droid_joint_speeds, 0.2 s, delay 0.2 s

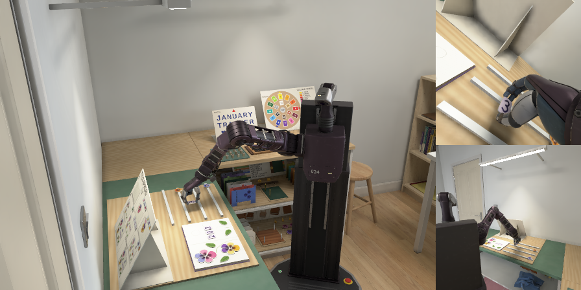R joints 123 31 116 113 -49 -45 -112, 263 -576 861, 5 1 -100, 50 -87 2, 31, tips 13 17 105, 20 61 105, 5 61 105, -8 35 53, -18 33 48. Torso joints 593. Base. Camera 1783 -24 1819, -89 -24 -39, -25 97 -3

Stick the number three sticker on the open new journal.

[-0.19, -0.57, 0.42, 0.10, 0.48, 0.25, 0.15, 0.80, 0.000, 0.000, 0.000, 0.000, 0.000, 0.000, 0.000, 0.000, 0.000, 0.000, 0.000, 0.000, 0.000, 0.000, 0.000, 0.001, 0.000, 0.000, 0.00]
